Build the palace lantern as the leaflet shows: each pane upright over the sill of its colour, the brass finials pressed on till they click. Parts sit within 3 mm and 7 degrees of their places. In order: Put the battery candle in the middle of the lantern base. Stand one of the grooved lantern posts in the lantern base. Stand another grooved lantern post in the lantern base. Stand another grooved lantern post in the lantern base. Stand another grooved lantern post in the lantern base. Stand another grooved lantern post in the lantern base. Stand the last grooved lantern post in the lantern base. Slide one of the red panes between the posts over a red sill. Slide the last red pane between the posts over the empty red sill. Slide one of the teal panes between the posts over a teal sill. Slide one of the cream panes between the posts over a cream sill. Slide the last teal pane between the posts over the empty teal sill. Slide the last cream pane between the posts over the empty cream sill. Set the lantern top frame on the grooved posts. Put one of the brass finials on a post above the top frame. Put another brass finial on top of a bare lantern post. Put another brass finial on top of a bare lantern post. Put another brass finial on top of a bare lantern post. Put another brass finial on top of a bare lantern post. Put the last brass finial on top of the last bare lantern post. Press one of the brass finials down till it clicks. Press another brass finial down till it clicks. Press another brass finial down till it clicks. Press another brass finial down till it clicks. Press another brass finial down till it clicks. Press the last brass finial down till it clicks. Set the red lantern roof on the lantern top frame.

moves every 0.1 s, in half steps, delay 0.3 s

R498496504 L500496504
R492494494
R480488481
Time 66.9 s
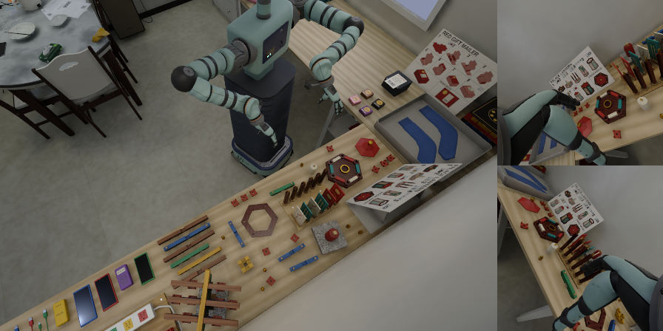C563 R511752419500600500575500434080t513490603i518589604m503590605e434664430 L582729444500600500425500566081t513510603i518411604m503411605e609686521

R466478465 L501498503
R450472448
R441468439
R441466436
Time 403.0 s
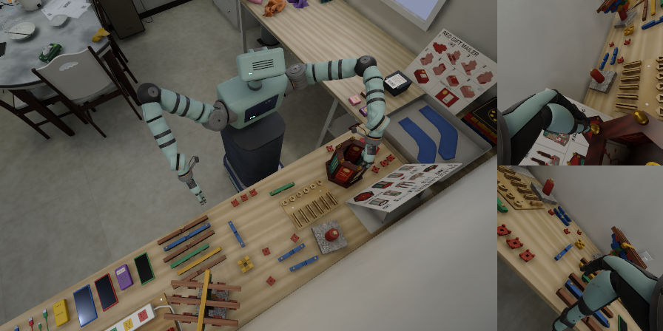C563 R430773359500600500550500414080t513490603i518589604m503590605e394683430 L616754384500600500506500600000t512466606i517459605m503459605e621703480

hold
hold
hold
hold
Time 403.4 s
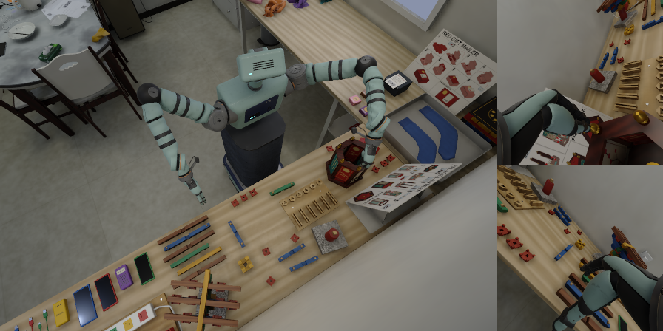C563 R430773359500600500550500414080t513490603i518589604m503590605e394683430 L616755384500600500506500600000t512466605i517459605m503459605e621703480

hold
Li501500500
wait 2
L514486521
L528476541t501502500i500495501m500495500
L542474564500498500500t501512500i501484502m500485501
L556476580t501520500i501479502m500481501
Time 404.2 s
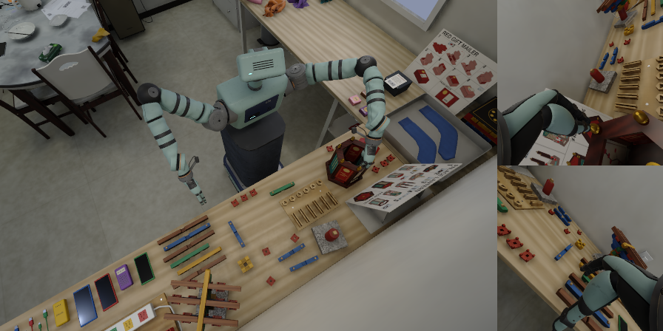C563 R430773359500600500550500414080t513490603i518589604m503590605e394683430 L617754384500600500506500600000t512465605i518459605m503459605e621703482

L559480586500498500500t501519499i499479499m500481499
L559484586t500512499i499486498m500488499
L559492586502498501500i499492497
L558500584
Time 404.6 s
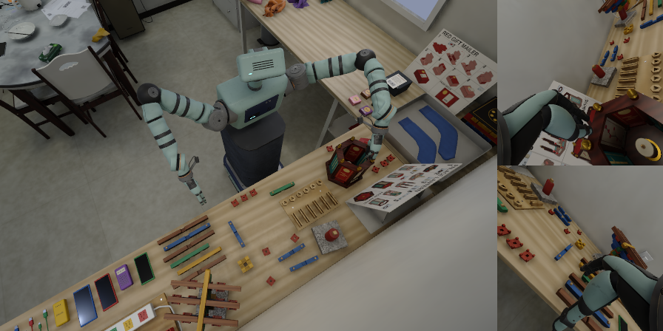C563 R430773359500600500550500414080t513490603i518589604m503590605e394683430 L625750397500600500505500600015t513475605i519449608m503446606e622704493

L553520576500498500500
L546542568500496500500
L538566558
L530584547
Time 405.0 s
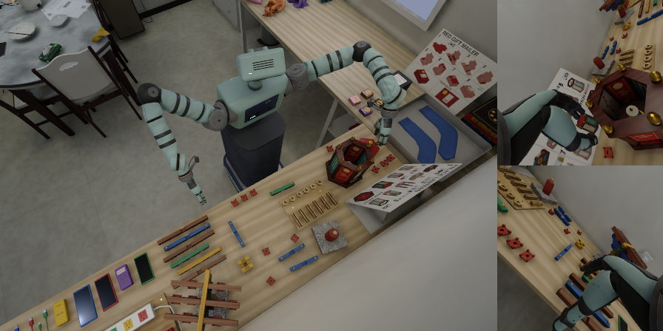C563 R431773359500600500550500414080t513490603i518589604m503590605e394683430 L639748416500600500504500600039t513486604i518435606m503435605e622706509

L528590541500498500500
L527588539
L526588540500498500500
L525586540500496500500
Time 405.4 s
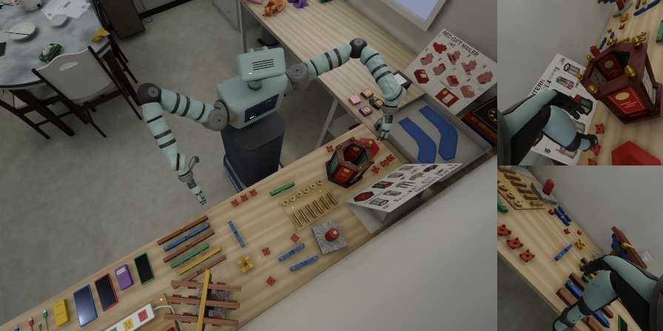C563 R431773359500600500550500414080t513490603i518589604m503590605e394683430 L648763428500600500502500600040t513487604i518434606m503435605e621710518

L519570532e505508489
L514550525
L509524513501500498500
L500506504
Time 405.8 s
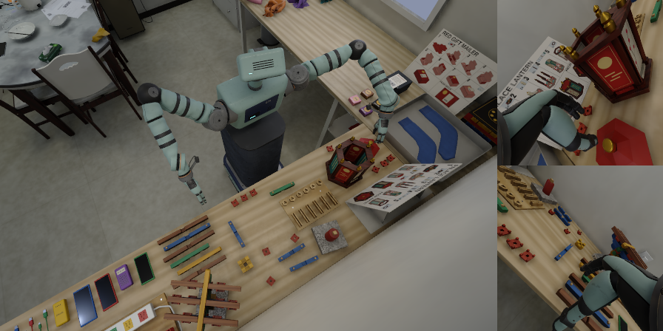C563 R431773359500600500550500414080t513490603i518589604m503590605e394683430 L654783437499600499500501600040t513487604i518434606m503434605e621713519

hold
hold
hold
hold
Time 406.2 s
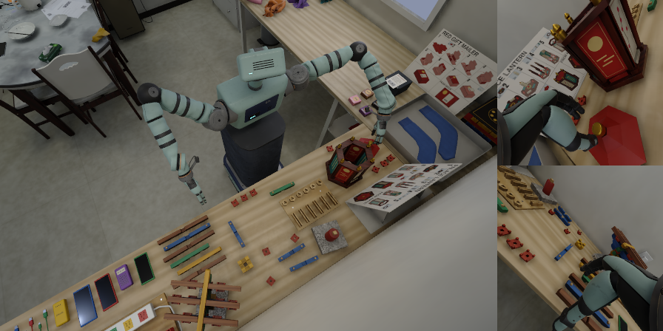C563 R431773359500600500550500414080t513490603i518589604m503590605e394683430 L656791440500600500500500600040t513487604i518434606m503434605e622714517

hold
L498496499
hold
hold
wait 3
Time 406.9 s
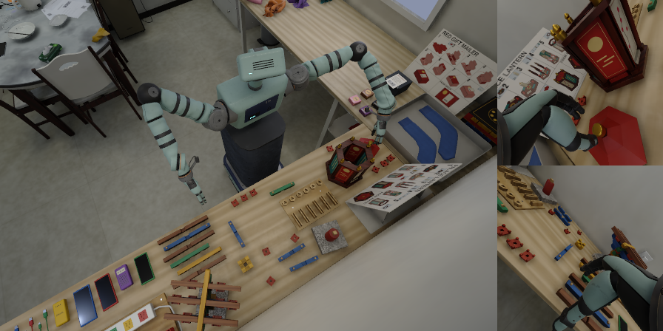C563 R431773359500600500550500414080t513490603i518589604m503590605e394683429 L656790440500600500500500600040t513487604i518434606m503434605e622714517

hold
L497512501
L497528501
L499536502
L501538503
L498532504
L496522503
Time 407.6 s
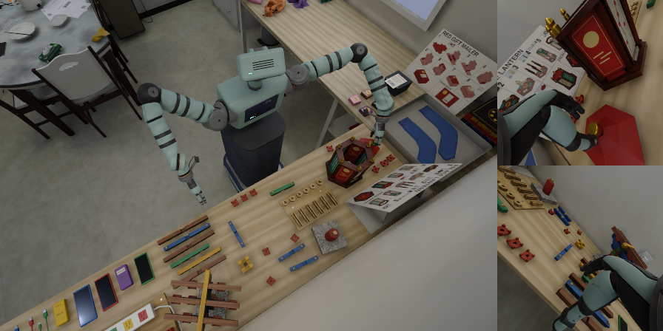C563 R431773359500600500550500414080t513490603i518589604m503590605e394683429 L656795440500600500500500600040t513487604i518434606m503434605e623715516

L497510501
hold
hold
L499496502t500496500i500503500m500503500
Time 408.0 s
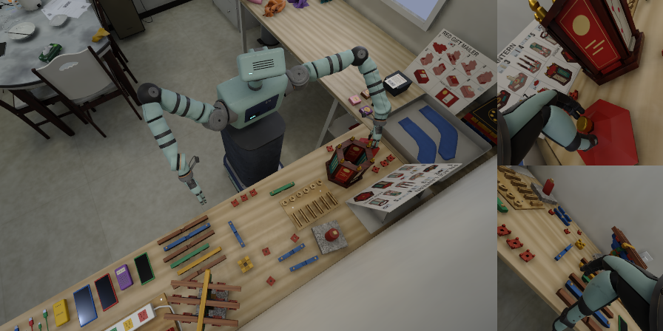C563 R431773359500600500550500414080t513490603i518589604m503590605e394683430 L656802440500600500500500600040t513487604i518434606m503434605e624718514

Lt500494500i500505500m500505500
Li500506500m500505500
Lt500495500i500506500m500505500
Lt500496500i500506500m500505500
Lt500496500i500506500m500505500
Lt500496500i500506500m500505500
